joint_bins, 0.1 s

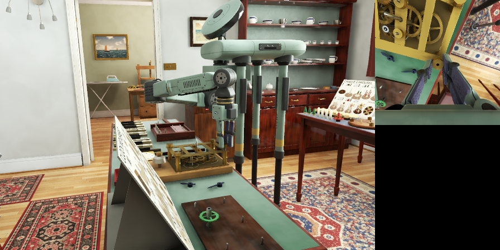R joints -24 99 -77 109 -77 99 -155, 311 452 121, 0 0 -100, -94 -34 0, 23. Torso joints 617. Base. Camera 694 1397 415, -24 -95 -22, -97 25 -2

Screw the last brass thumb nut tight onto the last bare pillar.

128 128 128 128 128 128 128 21 128 128 128 128
